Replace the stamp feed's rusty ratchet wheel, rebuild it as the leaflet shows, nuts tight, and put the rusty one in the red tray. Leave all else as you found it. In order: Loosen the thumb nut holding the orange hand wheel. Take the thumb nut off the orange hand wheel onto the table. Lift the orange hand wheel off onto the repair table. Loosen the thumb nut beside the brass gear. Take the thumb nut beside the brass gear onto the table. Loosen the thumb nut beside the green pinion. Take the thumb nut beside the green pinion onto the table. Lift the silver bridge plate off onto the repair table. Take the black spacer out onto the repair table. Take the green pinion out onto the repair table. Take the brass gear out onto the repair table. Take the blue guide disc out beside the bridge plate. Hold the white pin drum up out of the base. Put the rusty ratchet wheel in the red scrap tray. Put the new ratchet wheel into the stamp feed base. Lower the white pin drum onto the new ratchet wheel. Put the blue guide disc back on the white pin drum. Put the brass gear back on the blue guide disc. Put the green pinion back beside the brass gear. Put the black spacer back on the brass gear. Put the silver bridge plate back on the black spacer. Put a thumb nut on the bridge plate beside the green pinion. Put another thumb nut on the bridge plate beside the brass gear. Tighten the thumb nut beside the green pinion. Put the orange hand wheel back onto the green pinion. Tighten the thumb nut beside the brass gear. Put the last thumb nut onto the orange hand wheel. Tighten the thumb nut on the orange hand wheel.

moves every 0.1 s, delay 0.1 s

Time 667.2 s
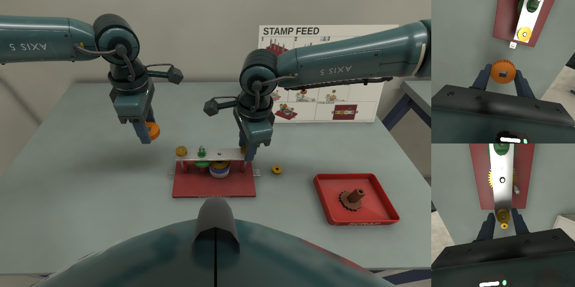C550 R521603329500600500458500591036e589526305 L463591336500600500499500400050e399523298 E500550

R500500500500438499500
R500500500500438499500
R500500500500438500500
R500500500500439500500
R500500500500444499480e501502500
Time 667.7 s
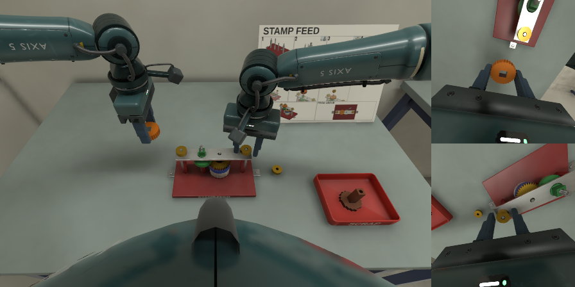C550 R521602329500600500401500513036e589527305 L463591336500600500499500400050e399523298 E500550

R500500500499464499500
R500500500499486500500
R500500500500497500500
hold
hold
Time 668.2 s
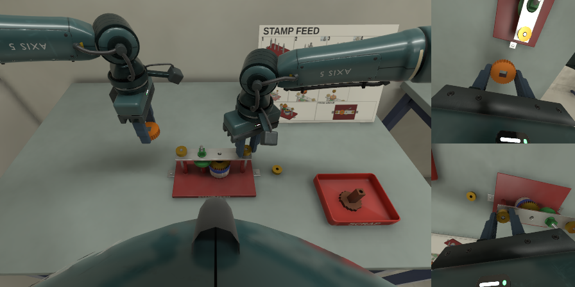C550 R521603329500600500409500460026e589528305 L463591336500600500499500400050e399523298 E500550

R500500500500525500500
R500500500500549500500e499496500
R500500500500560500500
R500500500501561500500
R500500500501562500500e498495500
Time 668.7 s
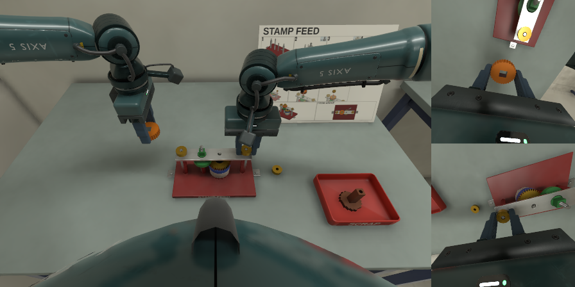C550 R521603329500600500403500525026e589527305 L463591336500600500499500400050e399523298 E500550

R500500500500562501500
R500500500500561501500
R500501500501562500500e498495500
R501501500501562500500
R501500500501562500500
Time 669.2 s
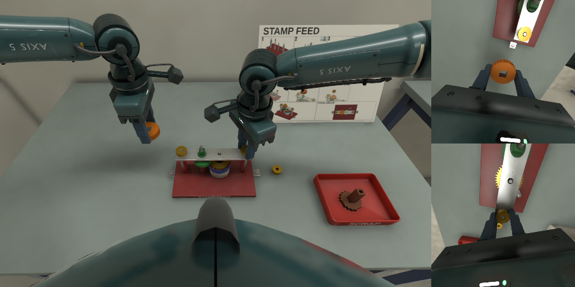C550 R521603329500600500480500598026e588525305 L463591336500600500499500400050e399523298 E500550

R501500500501562500500e500494499
R501500500501562500500
R501500500501561500500
R501500499500561500500e497494500
R501500499500561500500
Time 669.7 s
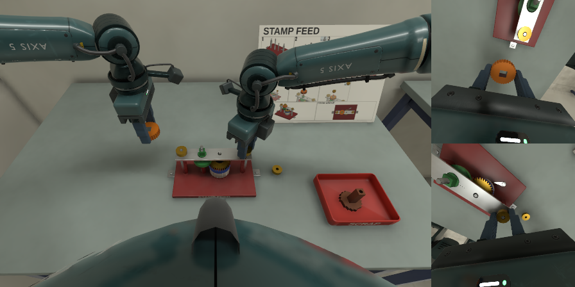C550 R521603329499600500572500569026e588523305 L463591336500600500499500400050e399523298 E500550

R501500499500562500500
R500500499500562500500
R500500499500562500500e495493500
R500500499500562500500
R500500499500561500500
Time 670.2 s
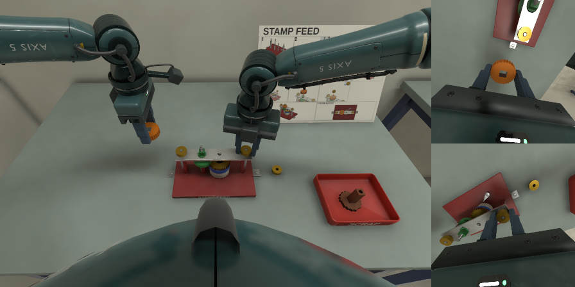C550 R521603329500600500589500455026e586519305 L463592336500600500499500400050e399523298 E500550

R500500499500561500500
R500500499501557500510e496491499
R500500499501536500500
R500499500500510500500
R500500501499478500500
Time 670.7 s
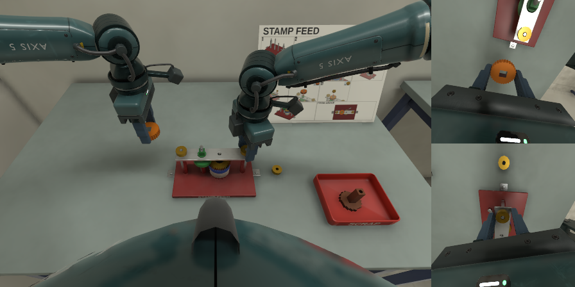C550 R521603329500600500524500403036e585517305 L463591336500600500499500400050e399523298 E500550

R500500501500454500500
R500500500500442500500
R500500500500439500500
R500500500500438500500e503505500
R500500500500438500500
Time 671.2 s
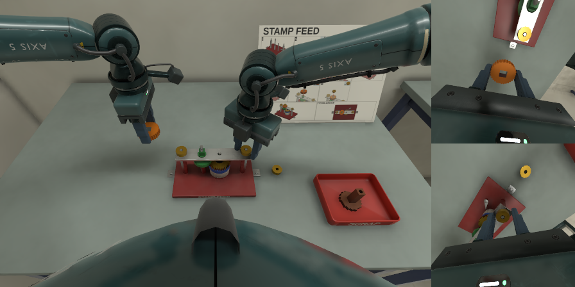C550 R521603329500600500590500456036e587520305 L463591336500600500499500400050e399523298 E500550

R500500500500438500500
R500500500500438500500
R500500500500438500500
R500500500500438500500e501502500
R500500500500438499500
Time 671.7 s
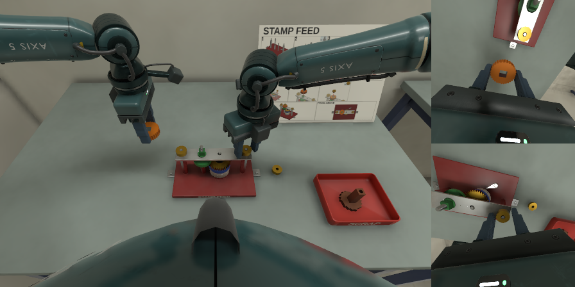C550 R521603329499600500579500562036e588523305 L463591336500600500499500400050e399523298 E500550

R500500500500438499500
R500500500500439500500
R500500500499438500500
R500500500500438500500
R500500500500439500500e501502500
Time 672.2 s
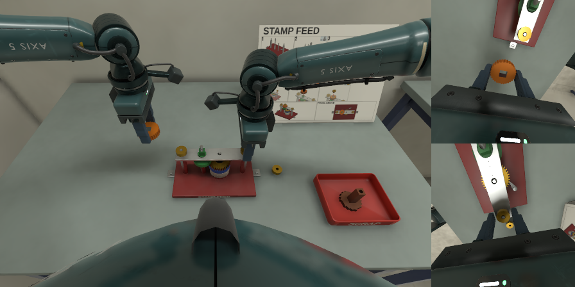C550 R521603329500600500479500598036e589526305 L463591336500600500499500400050e399523298 E500550

R500500500500438500500
R500500500500438499500
R500501500500438499500
R500500500500438500500e500502500
R500500500499439500500
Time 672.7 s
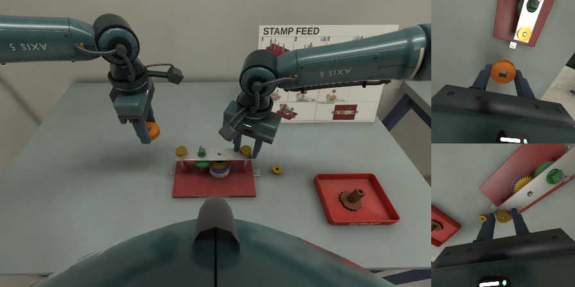C550 R521603329500600501403500524036e589527305 L463592336500600500499500400050e399523298 E500550

R500500500500444499480
R500500500500464500500
R500500500500486500500
hold
R500500500500500500500
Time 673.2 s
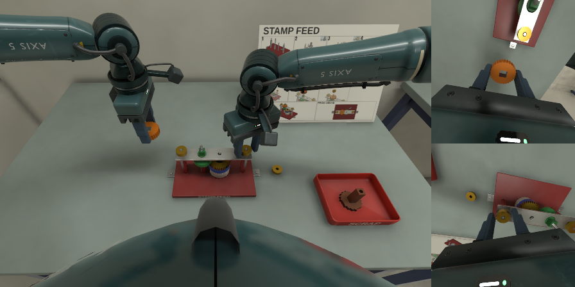C550 R521603329500600500408500460035e590528305 L463591336500600500499500400050e399523298 E500550

hold
hold
hold
hold
R500500500500524500500
R500500500500549500500e499495500
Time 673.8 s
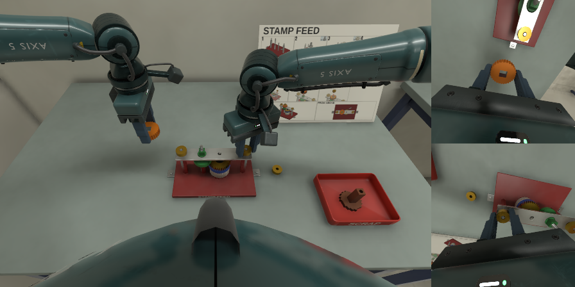C550 R521603329500600500404500472026e590528305 L463591336500600500499500400050e399523298 E500550

R500500500500560500500
R500500500500561500500
R500500500500561500500
R500500500500562500500e498495500
R500500500501562500500
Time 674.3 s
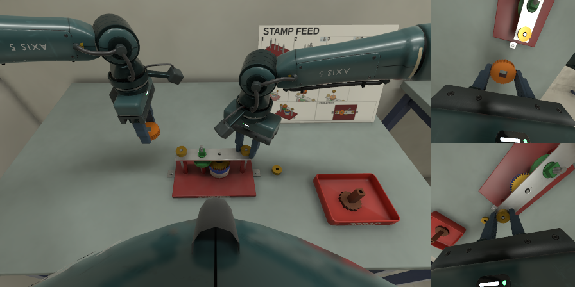C550 R521603329500600500431500573026e589526306 L463592336500600500499500400050e399523298 E500550

R500500500501562500500
R500500500501562501500
R500500500501562501500e500494499
R501500500501562500500
R501499500500562500500
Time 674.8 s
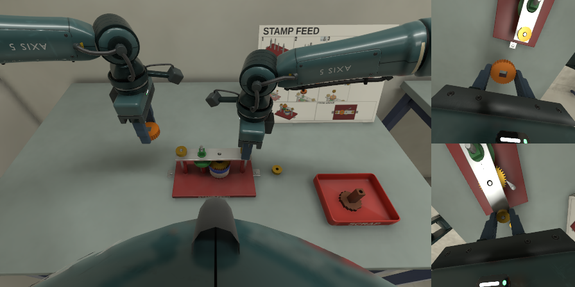C550 R521603329499600500535500594026e588524305 L463591336500600500499500400050e399523298 E500550

R501499500500562500500
R501499499500562500500e496493500
R500499499500562500500
R500499499500562500500
R500499499500561500500
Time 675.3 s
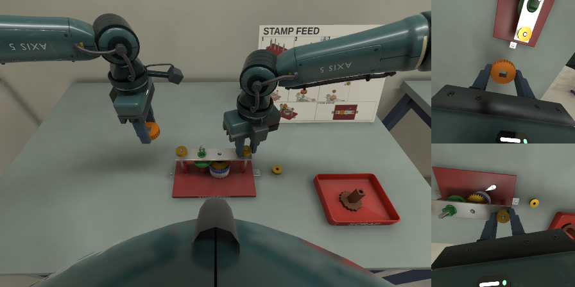C550 R521603329499600500600501509026e587522305 L463591336500600500499500400050e399523298 E500550

R500499499500562500500e497491499
R500499499500562500500
R500499499500562500500
R500499499500562500500
R501499500500558500500
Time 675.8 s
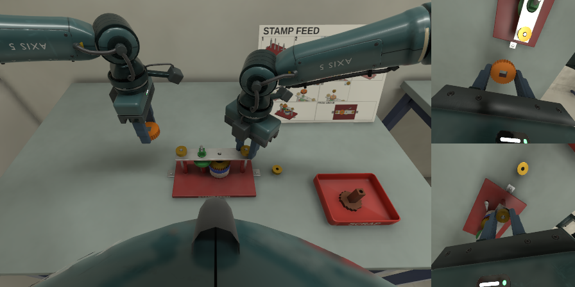C550 R521603329499600500562500422028e586519305 L463591336500600500499500400050e399523298 E500550

R501499500500538500500
hold
hold
hold
R500500500500512500500e497495500
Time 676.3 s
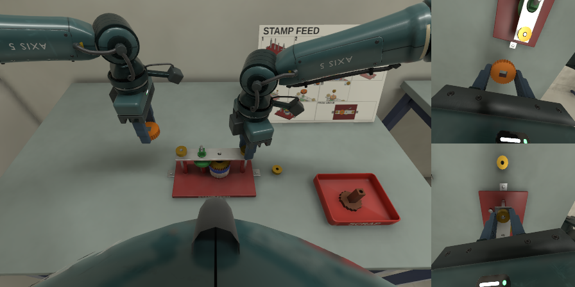C550 R521603329499600500523500403027e585518305 L463591336500600500499500400050e399523298 E500550

R500500500500521500500
R500500500500516500500
R500500500500506500500
hold
hold
R500500500500500500510
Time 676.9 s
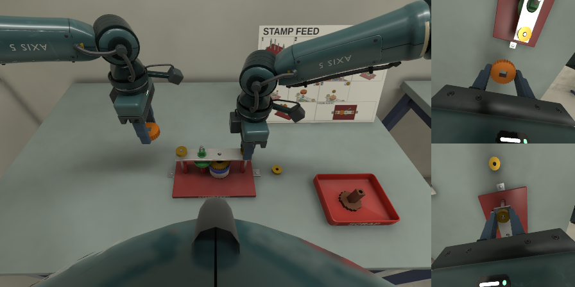C550 R521603329500600500504500400026e585516305 L463592336500600500499500400050e399523298 E500550

hold
hold
hold
R501493500500499500500
R501482500500496500500
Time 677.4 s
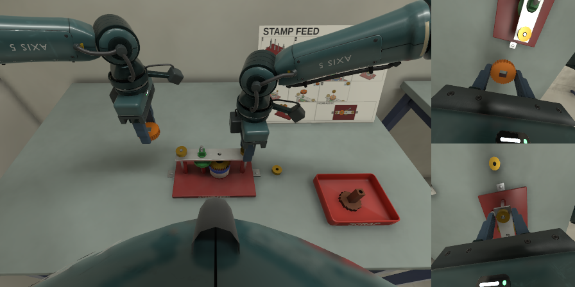C550 R521603329500600500504500400036e585516305 L463592336500600500499500400050e399523298 E500550

R505476500500484500500
R511477500500466500500
R515483501500452499500 L506499499
R516491501500446499500 L516498497
R517499501500445500503 L529498494
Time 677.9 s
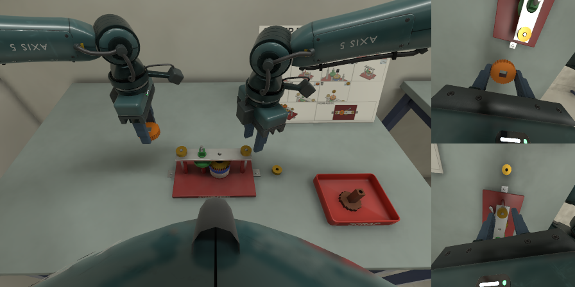C550 R526593329500600500554500416036e592514301 L464591336500600500499500400050e401523299 E500550

R517503501499445500500 L542497491500499500500
R518507501499445500500e514507494 L551498490
R517509501500445500500e514508494 L554500490500500499500
R517512501500445500500e513511495 L545504491
R517515501500444499500 L533507493
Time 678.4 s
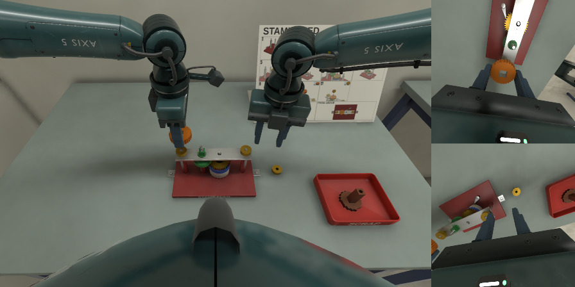C550 R535595330499600500600501500039e600519298 L488591330500600500500500400050e419522308 E500550

R516519501500445500503 L518507496
R516523501500445500500
R516530501500447500500 L501501500
R515537501500451500500e507517498
R512539500500461500500e503516500
